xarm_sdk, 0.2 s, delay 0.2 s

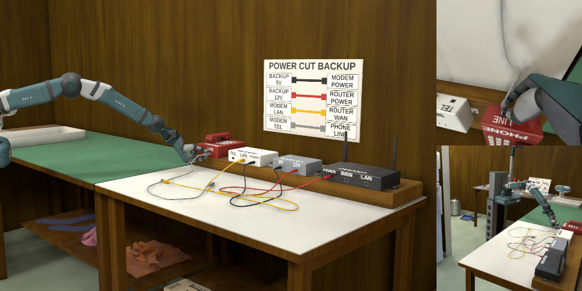R 885 -162 66, 95 -29 -7, -2 17 -98, 0, tips 14 37 124, 17 56 125, 7 45 63. Base. Camera 73 -1992 453, 42 89 -17, 90 -43 -1
arm.set_servo_cartesian([884.9, -161.5, 66.4, -94.3, 9.1, -107.5])
arm.set_gripper_position(0)
arm.move_thumb(13.5, 36.6, 123.5)
arm.move_index(17.4, 55.8, 125.1)
arm.move_middle(6.7, 44.8, 62.9)
base.move(0.0, 0.0, 0.0)

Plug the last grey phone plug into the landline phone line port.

arm.set_servo_cartesian([885.4, -161.4, 66.2, -94.3, 9.0, -107.6])
arm.move_thumb(16.5, 53.5, 117.0)
arm.move_index(19.2, 38.6, 117.5)
arm.move_middle(6.7, 44.9, 62.4)
base.move(-0.1, 0.0, 0.0)
